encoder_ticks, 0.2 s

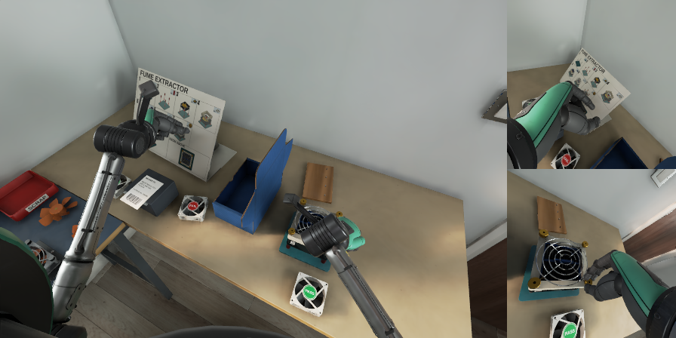R joints 4 11 -39 104 -24 -91 76, 393 -96 120, 0 1 -100, 78 -62 -1, 8, tips 14 36 125, 24 55 125, 7 63 128, -10 40 66, -21 39 59. L joints -2 16 11 117 9 -58 73, 522 335 305, 65 -41 -64, -54 -84 0, 8, tips 15 -31 124, 15 -63 125, 7 -44 75, -10 -40 66, -21 -39 60. Torso joints 454. Base. Head 15 48. Camera 76 22 711, 65 17 -74, 26 -97 0
2092,2174,1600,3226,1771,1013,2918,8,14,36,125,24,55,125,7,63,128,-10,40,66,-21,39,59,2021,2227,2178,3378,2147,1388,2876,8,15,-31,124,15,-63,125,7,-44,75,-10,-40,66,-21,-39,60,454,0,0,2048,2217,2594

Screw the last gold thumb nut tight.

2110,2164,1584,3202,1757,967,2984,0,15,38,124,24,57,125,6,53,124,-10,40,66,-21,39,59,2018,2226,2178,3382,2147,1387,2876,8,15,-30,124,16,-62,125,7,-44,75,-10,-40,65,-21,-39,59,454,0,0,2048,2216,2594
